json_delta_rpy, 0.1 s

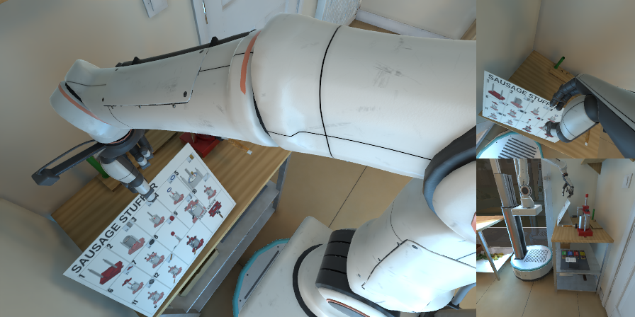R 507 122 1087, -35 5 -94, 94 -4 -35, 40, tips 21 35 177, 33 97 178, 9 97 178, -14 57 94, -30 55 84. Base. Camera 162 152 1614, 36 -37 -86, -77 -63 -5

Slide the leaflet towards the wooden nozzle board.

{"arm": {"position": {"x": 11.1, "y": 6.1, "z": -6.1}, "rotation": {"roll": -0.8, "pitch": -1.6, "yaw": 1.8}}}
